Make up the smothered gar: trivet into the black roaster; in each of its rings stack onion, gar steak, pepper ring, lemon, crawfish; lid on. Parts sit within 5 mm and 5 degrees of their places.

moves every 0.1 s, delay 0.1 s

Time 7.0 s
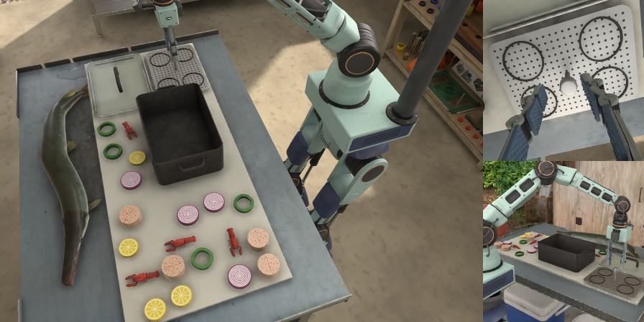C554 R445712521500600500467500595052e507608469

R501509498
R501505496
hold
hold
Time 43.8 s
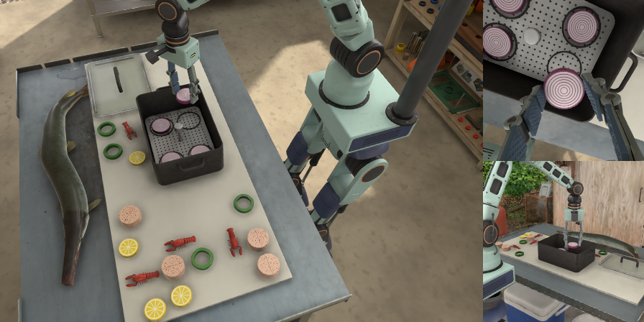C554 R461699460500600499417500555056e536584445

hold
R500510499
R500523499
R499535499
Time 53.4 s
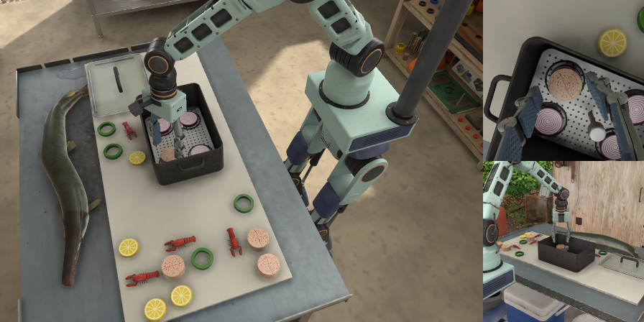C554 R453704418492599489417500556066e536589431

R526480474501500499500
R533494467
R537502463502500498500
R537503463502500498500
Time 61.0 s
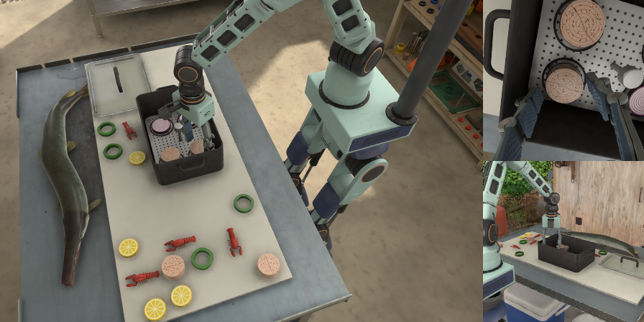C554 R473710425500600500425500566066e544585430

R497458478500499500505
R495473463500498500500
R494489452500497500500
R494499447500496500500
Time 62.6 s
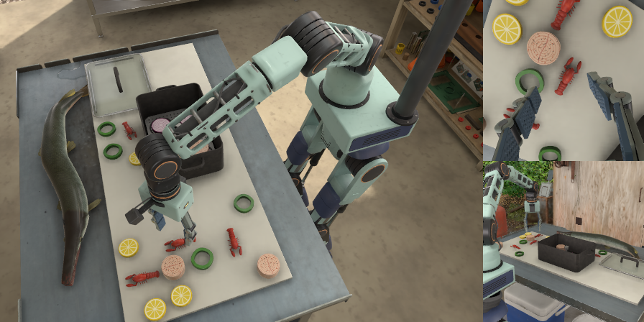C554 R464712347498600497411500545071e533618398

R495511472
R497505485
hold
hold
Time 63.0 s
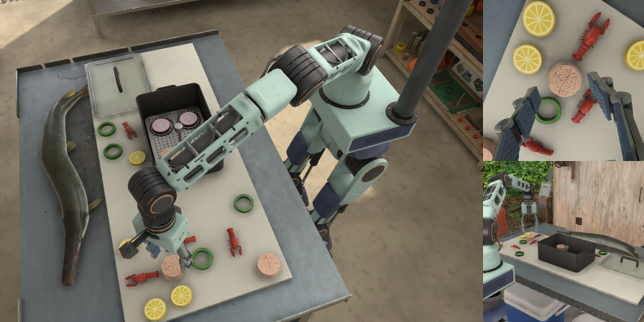C554 R462716337498600496410500544071e530626395

hold
R500510501
R499518502
R499524502
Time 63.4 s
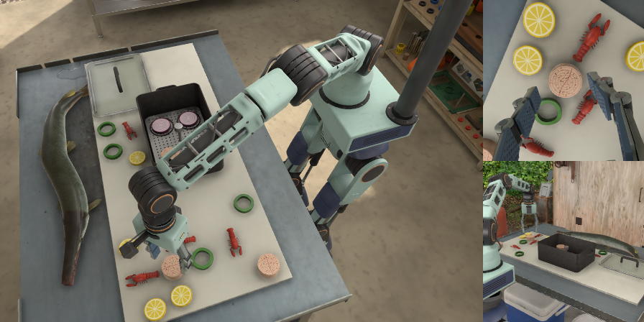C554 R463718338498600496410500544071e530627395

R500524501
R500519500
R500512500500500500480
R500506500
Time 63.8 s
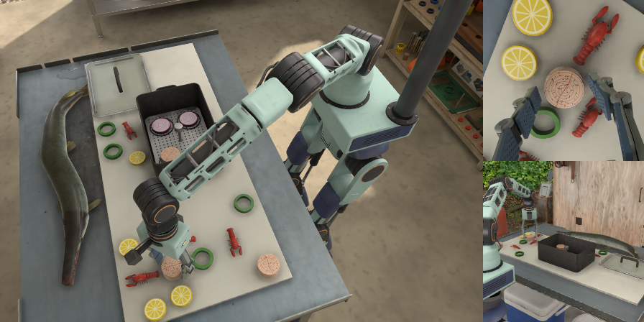C554 R462727338498600496410500544071e529630394

R500502500
hold
R500500500
hold
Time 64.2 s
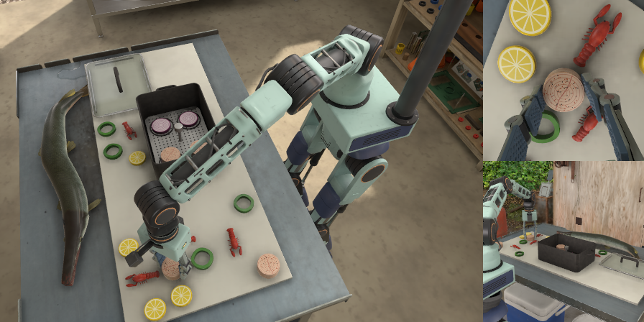C554 R462728338498600496410500544053e529630394

hold
hold
hold
R499490502
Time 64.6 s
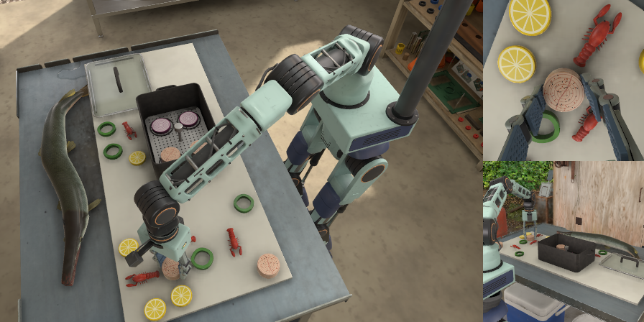C554 R462728338498600496410500544053e529630394

R499479506e505488502
R496470518
R495468531
R491469543
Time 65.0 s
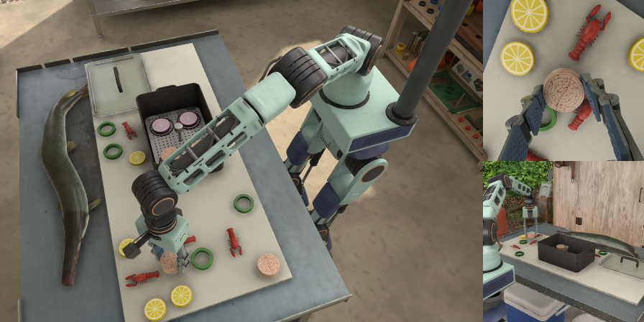C554 R461719343498600496410500544053e531621397

R491475547500501500500
R491478548501502500500
R491478549501502500500
R491477548501502499500
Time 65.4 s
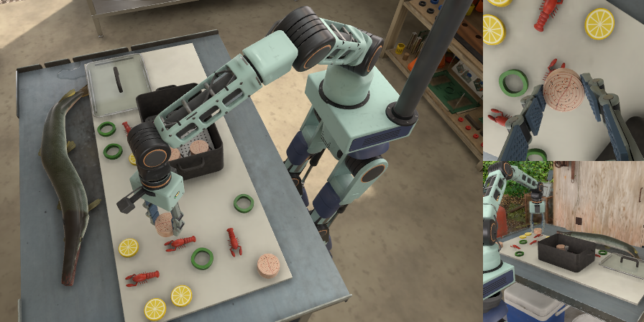C554 R457708363497600496411500546053e533607408

R491478549
R491478549501502499500e503481520
R491479549500502500500e503483519
R490486549500502500500
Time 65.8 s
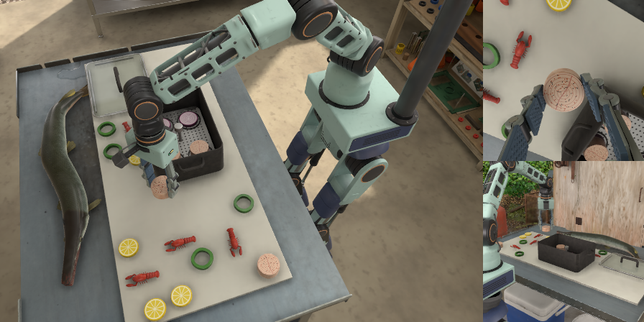C554 R453698384498600496412500548053e534598417

R489493552501502500500
R489498553501502500500
R490499552500502500500
R490499553500503500500
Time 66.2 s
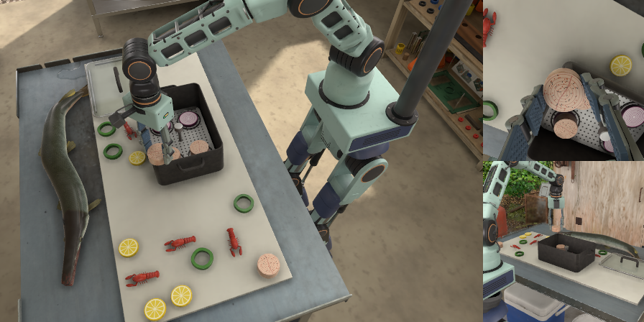C554 R449695407497600496414500551053e532594427

R490500553
R490501553501502500500
R490501552501502500500e490501515
R490503552501502500500e488503514
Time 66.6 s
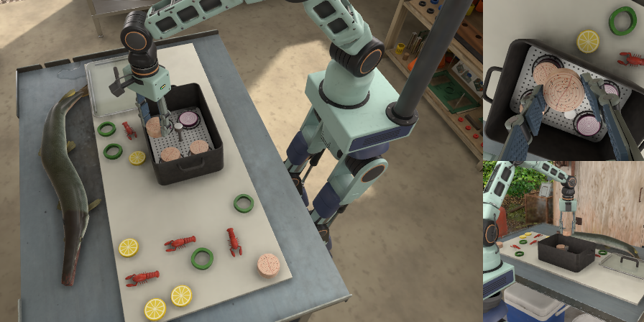C554 R444695430497600496416500554053e528593435

R490506550e487504516
R492505541e489504515
R494504530500501500500e491504511
R497502515
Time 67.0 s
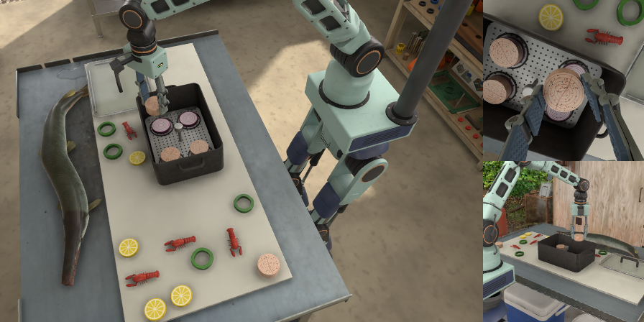C554 R441698450498600496416500555053e523594441

hold
R500499500
hold
R500501500
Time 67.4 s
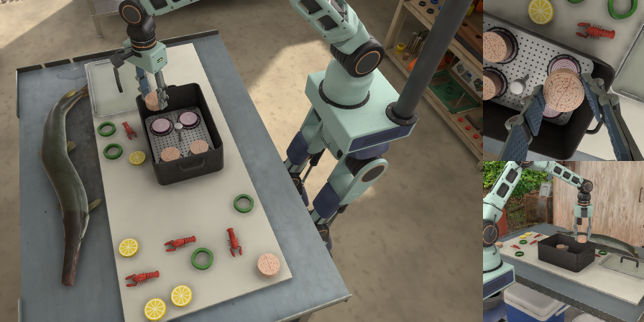C554 R440698452497600496417500555053e523594441

R500510500
R501520500
R501531500
R501538500
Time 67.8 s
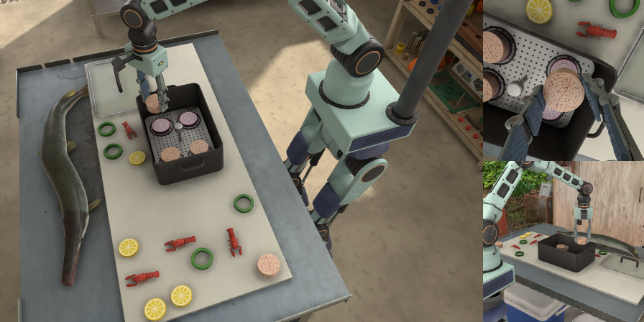C554 R440704452497600496417500555053e520597441

R500537500
R500531501
R500521500
R500513500500500500513
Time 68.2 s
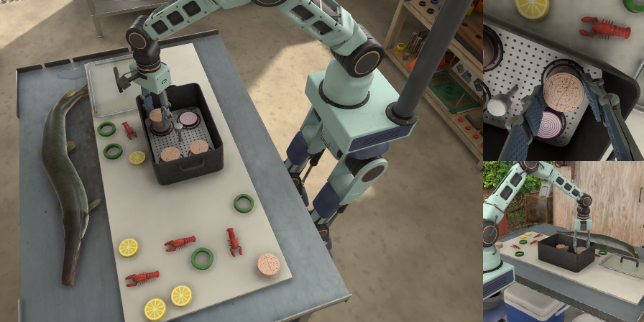C554 R441719452498600496417500555053e515602441

R500507500
hold
R500501500
hold
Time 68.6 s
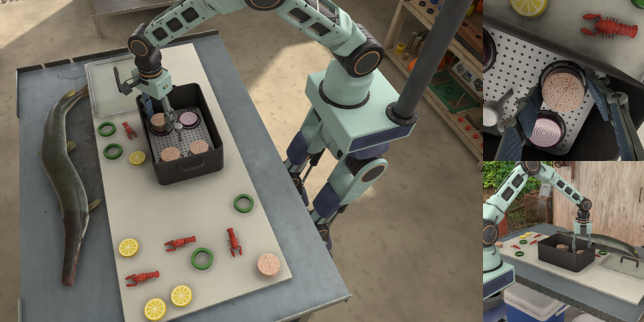C554 R441722453498600496417500555066e515603441

hold
R500490500
R500478500e509491498
R501463499e515486498
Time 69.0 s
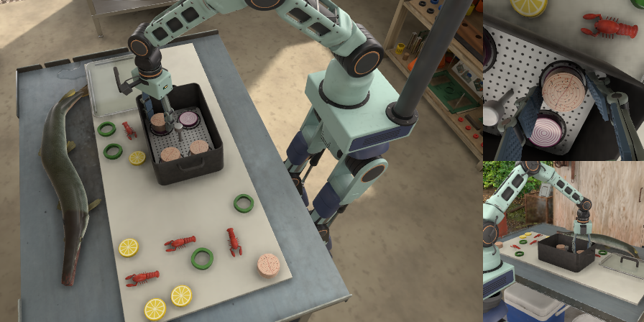C554 R440719452498600496417500555066e516601441

R503455496e519482499
R510457487
R518466475500500500505
R525481465500499500500
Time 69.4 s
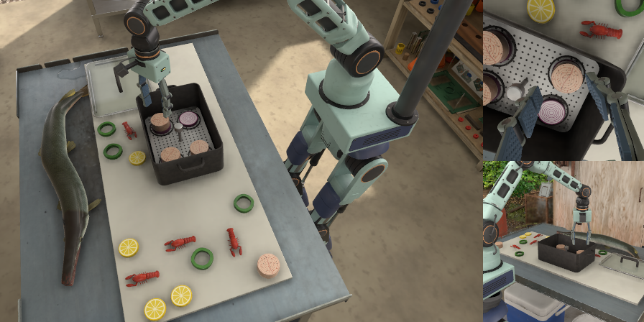C554 R443701448497600496417500555066e526592439

R529493459
R531499456501499499500
R531500456501498499500
R531500456500498499500
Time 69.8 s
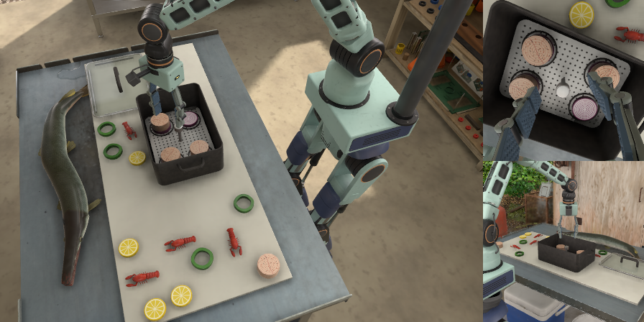C554 R456698431497600497416499554071e538586434

R531500458500498499500e522494487
R531500458500498499500
R531500456501498499500
R531500457
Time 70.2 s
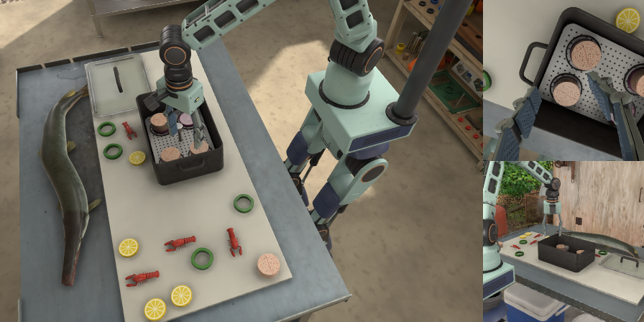C554 R469697412498600497414499552071e547584429

R530502457500498499500
R531505457500498499500
R530509458500498499500
R530512458500498499500
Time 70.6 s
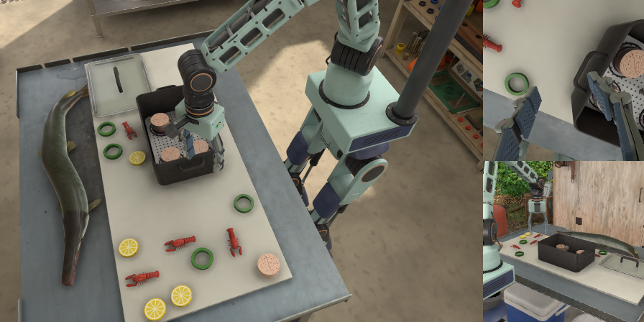C554 R483699393499600499413499549071e553583425

R530513458500498499500
R529513458e511507479
R529514458500498500500
R530514458500498500500
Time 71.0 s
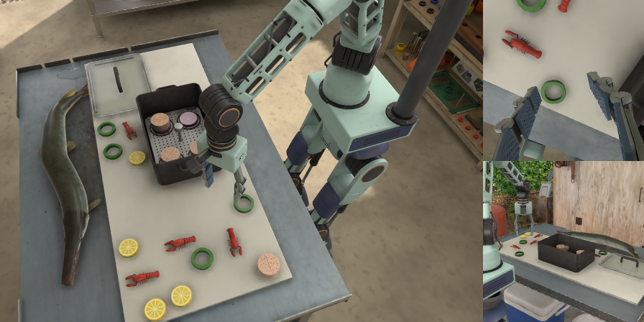C554 R496705375499600499412500547071e558586416

R530513458500498500500
R530513458500498499500
R529513458
R529513459500499500500
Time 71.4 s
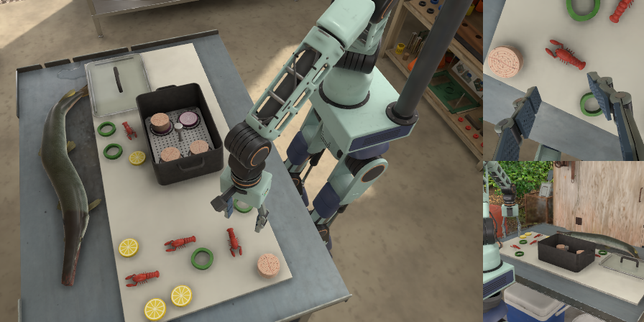C554 R509711357500600500411500545071e561592407

R529513460
R524511467
R516508476e508511487
R508504488e506506493
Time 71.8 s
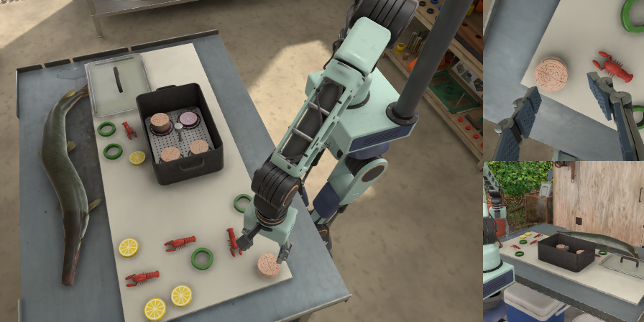C554 R520716341500600501410499544071e565598399

hold
R500499500
hold
R500502500
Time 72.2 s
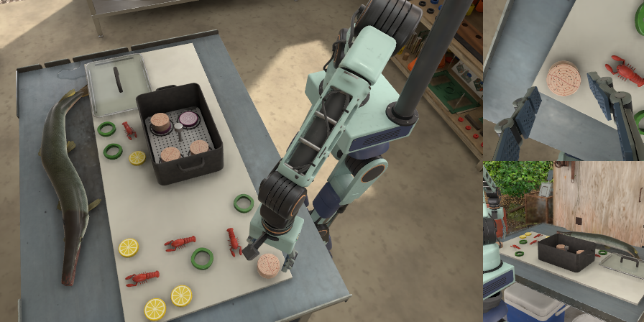C554 R521716339500600500410500544071e566598399

R500509500
R499517500
R499522500
R499522500
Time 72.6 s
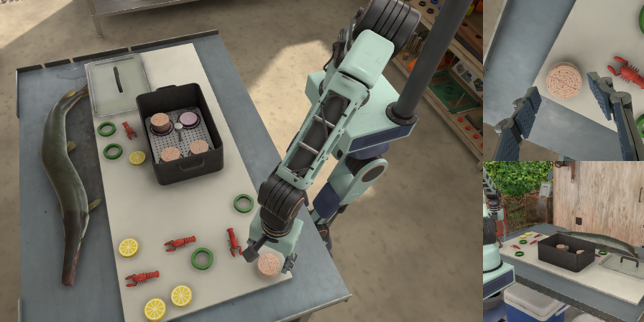C554 R521721339500600500410500544071e565601396

R499518500
R500512500500500500480
R500506500
R500503500
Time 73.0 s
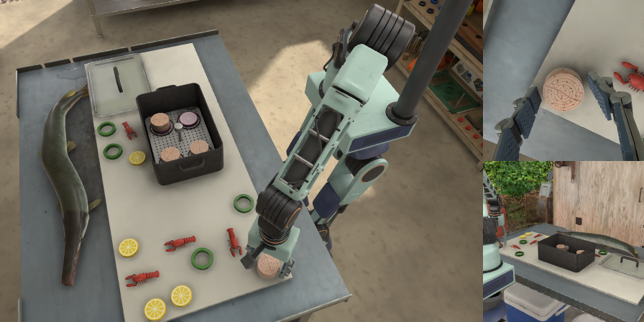C554 R521728339500600500410500544067e563604394

hold
hold
hold
hold
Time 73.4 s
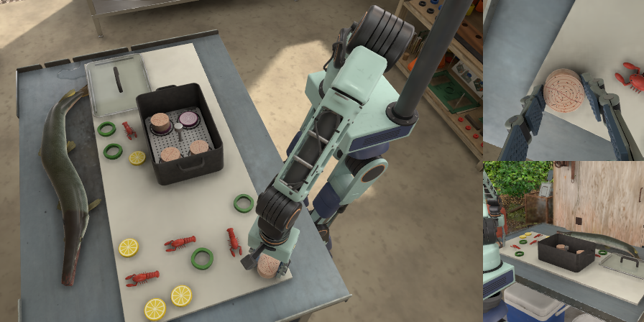C554 R521728339500600500410500544053e563604394

hold
R499490502
R497479507
R491471519
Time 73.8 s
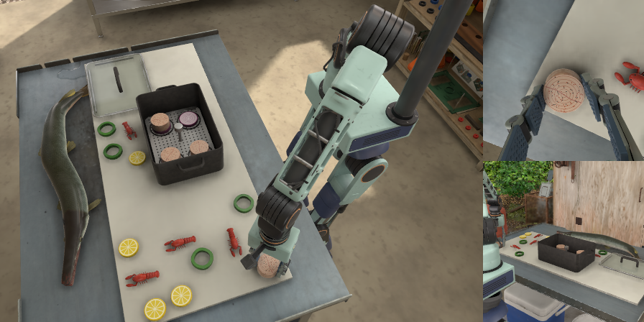C554 R520726340500600500410500544053e564601396

R484470533
R479474542
R477479547500501499500e495479527
R477482548
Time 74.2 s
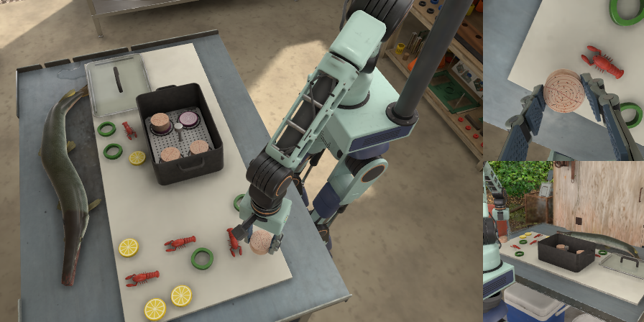C554 R513714354500600500410500544053e562591408

R477483547501502500500
R476483548
R477483547501502500500
R476482547500502500500
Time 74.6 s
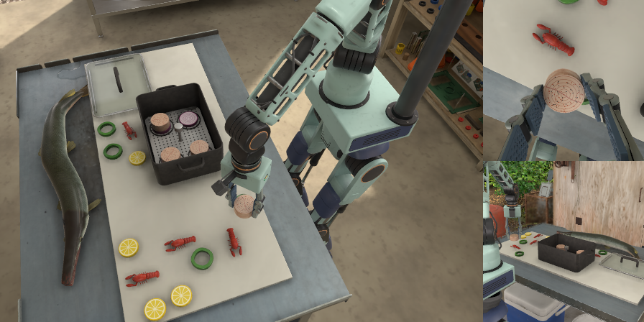C554 R503706375500600500411500546053e560584420

R476482548500502500500
R477483548501502500500
R477484547501502500500
R476488548501502500500
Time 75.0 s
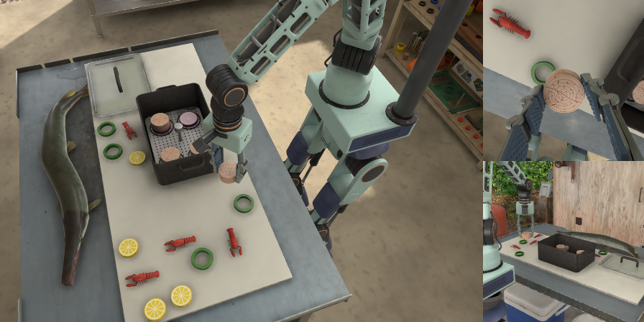C554 R493699396500600499413500549053e558579431

R475492549501502500500e494498511
R475496549501502500500
R476499549500502500500
R475500550500502500500
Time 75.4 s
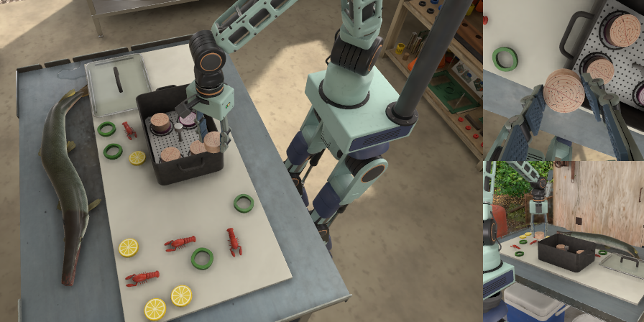C554 R482696417500600500414500551053e554579437

R475500550501502500500
R475501549501502500500
R475502549
R476503549501502501500
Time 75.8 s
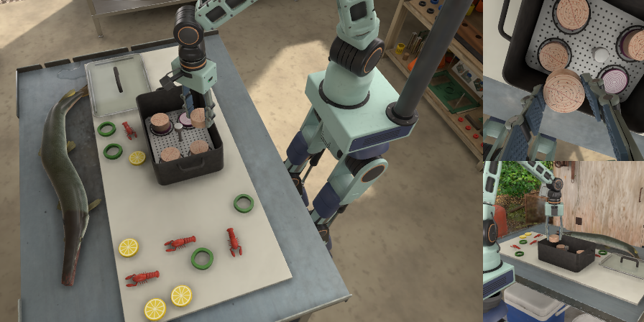C554 R472696439501600499416501554053e546581440

R476504548e478509505
R481505539e479509504
R485504529e484507504
R492501515
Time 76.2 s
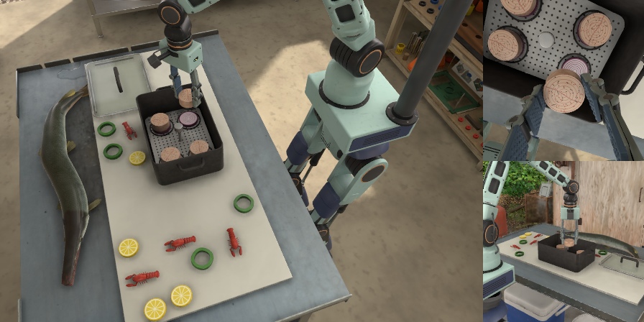C554 R462698457500600500416500555053e537584442

R498500505
hold
hold
R500509499
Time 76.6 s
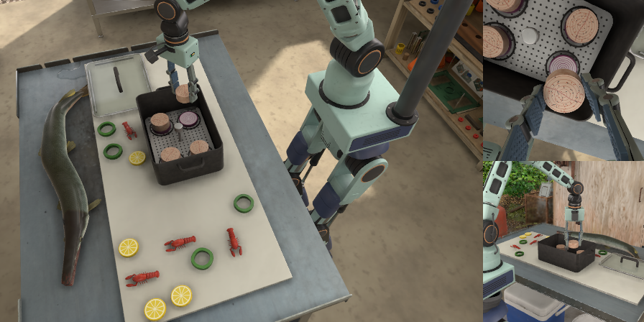C554 R461698460500600500416500555053e536585443

R500520499
R500532498
R500538498
R500537499
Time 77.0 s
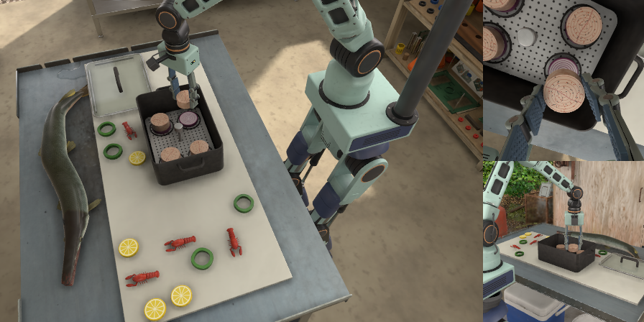C554 R461709459500600500416500555053e530589441

R499530500
R500521500
R500513500500500500513
R500506500
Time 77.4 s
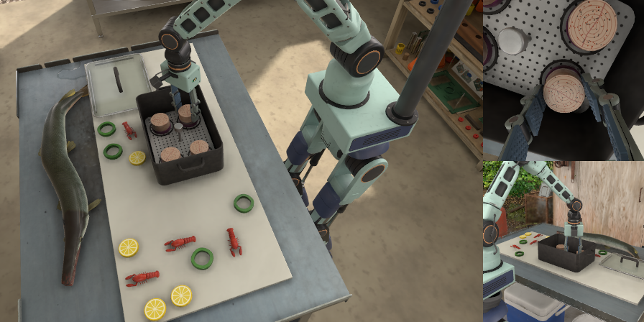C554 R461720459500600500417500555053e525593441

R500502500
R500501499
hold
hold
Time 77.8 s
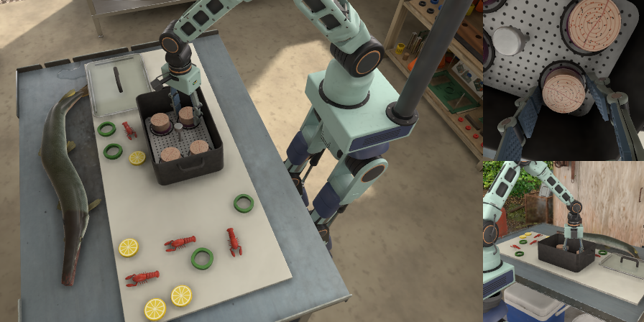C554 R461722459500600500417500555066e525593441

hold
R500490500
R499479500e511492499
R495466498e514490499
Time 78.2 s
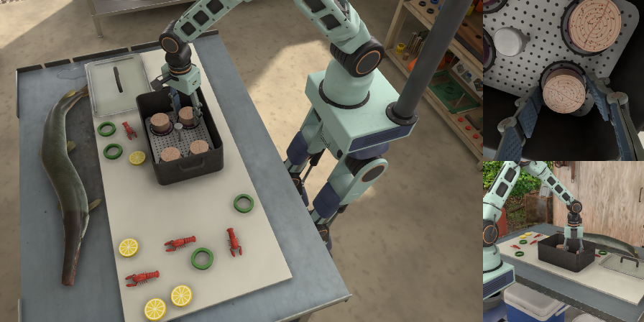C554 R461719459500600500416500555066e527591441

R488460494499502500505e513491499
R476464487499506500500
R466473482499510501500
R461482479498513501500
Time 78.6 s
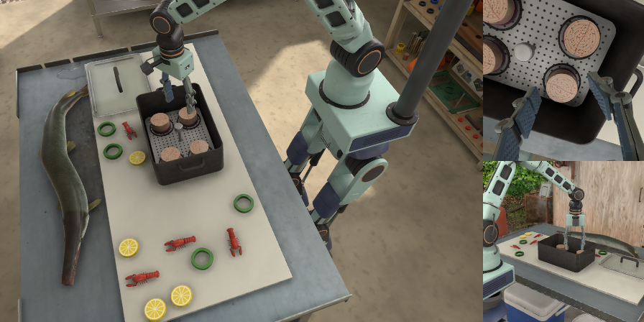C554 R454703455499600499420500560071e529591439

R461487478497516502500
R461491479498518503500
R461493478498518503500
R460496478498517503500
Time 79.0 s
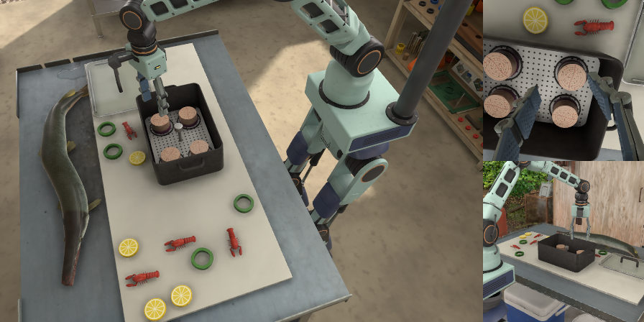C554 R437698446496600497437500577071e520599435

R461501479498517504500
R463514480498517504500e479529490
R464526481498516504500e477535490
R465534482498513503500e476539493
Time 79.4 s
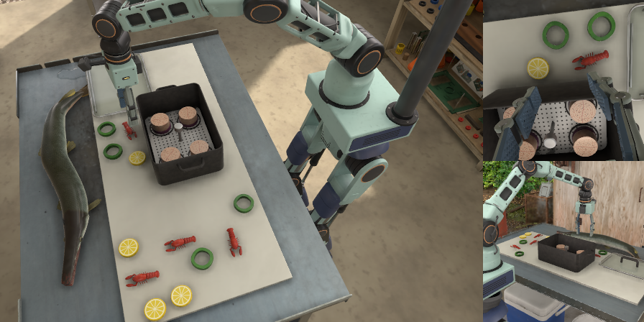C554 R421701437491600496458500591071e511612431

R467534484499510503500
R473528487499506502500
R481520490
R490511495
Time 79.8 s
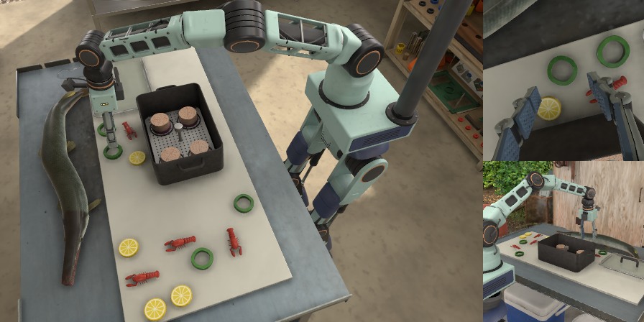C554 R408714430489599496470500595071e502628432

R497504498500500501500
hold
R500499501500500501500
hold
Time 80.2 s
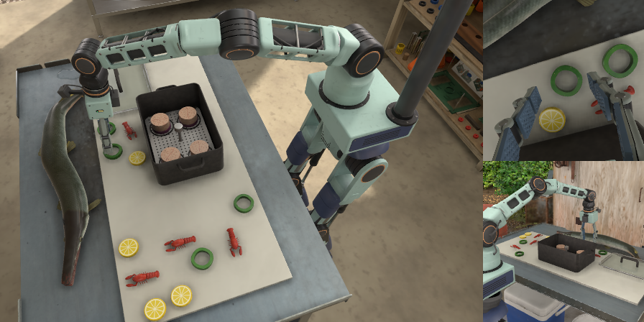C554 R406716429488599496470500596071e501629431

hold
R500505500500507500500
R500512501500513500500
R500521501500510500500
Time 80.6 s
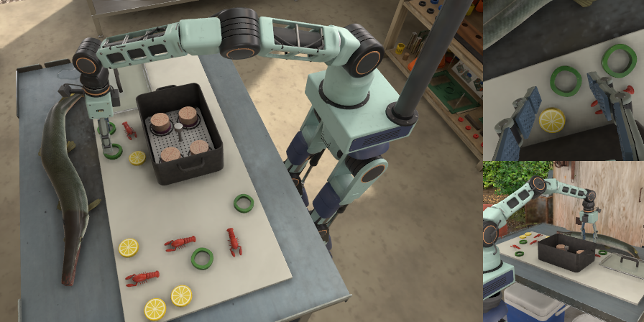C554 R406717429487599497477500597071e501630430

R500527501
R500524500
R499517500500500500480
R499508500
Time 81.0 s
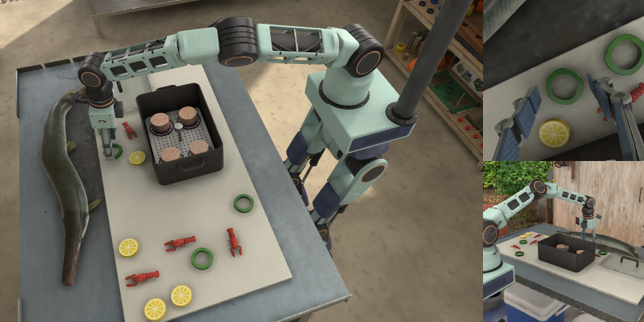C554 R406727430487599498483500599071e500634430

R500504500
hold
hold
hold
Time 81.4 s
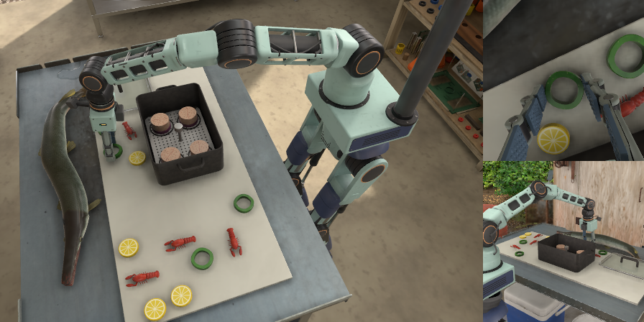C554 R406729430487599498483500599052e500634430

R500500500500500500497
hold
R500500500500500500496
R500500500500500500509
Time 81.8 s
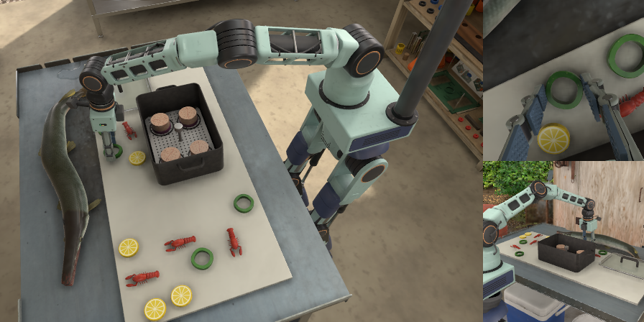C554 R406729430487599498483500599051e500634430

hold
hold
R501492501
R502482502
